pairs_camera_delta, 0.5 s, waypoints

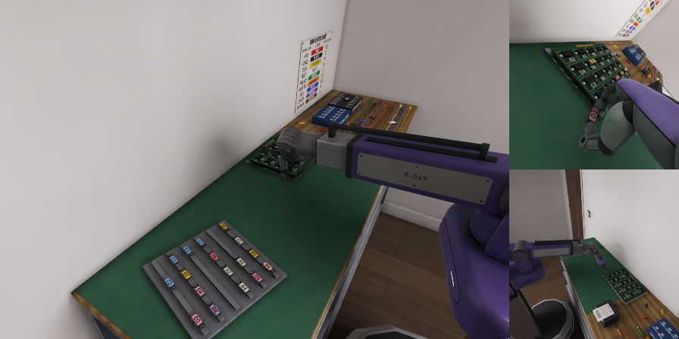R 109 20 1073, -4 83 56, 25 -53 81, 10, tips 18 25 105, 18 69 105, 7 33 70, -8 29 64, -17 31 57. Base. Camera 654, 2 -83 -55

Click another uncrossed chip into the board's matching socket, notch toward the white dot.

position x=+59 y=-67 z=+108 rotation rx=+0.7 ry=+13.7 rz=+9.8 grip=-10 thumb thumb_x=+1 thumb_y=+14 thumb_z=-6 index index_x=+2 index_y=-15 index_z=-7 middle middle_x=+0 middle_y=+0 middle_z=+0 ring ring_x=-1 ring_y=+0 ring_z=-1 little little_x=+1 little_y=+0 little_z=+0 | base forward=+0 left=+0 turn_left=+0.0
